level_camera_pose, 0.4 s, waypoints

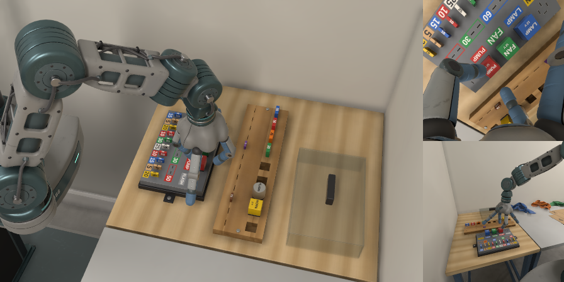R -9 949 785, 4 99 13, 97 0 -24, 39, tips 0 -29 157, 121 0 141, 0 29 158, -121 0 141. Base. Camera 1833, 1 75 66, 100 -1 0
R498737446504599513597500476039t500500500i500500500m500500500r500500500 B500500500

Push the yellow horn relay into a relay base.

R521738425500600502597500476039i502500497r498500498
